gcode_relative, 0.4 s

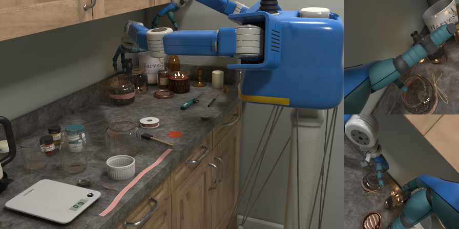R 544 -280 325, 0 0 -100, 100 0 0, 96, tips 15 -12 123, 21 106 124, 4 106 125. L 699 -147 170, 0 0 -100, -85 53 0, 59, tips 123 -8 35, 17 -54 126, 4 -109 125. Camera -112 1639 652, 29 -89 -34, -95 -31 -2

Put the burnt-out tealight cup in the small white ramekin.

T1 G91 G1 X0.1 Y0.1 Z0.0
T2 G91 G1 X-0.8 Y2.1 Z-46.2 A0.4 B0.8 C0.0 S57.7
T2 M100 (thumb) 0.0 -1.0 -1.0
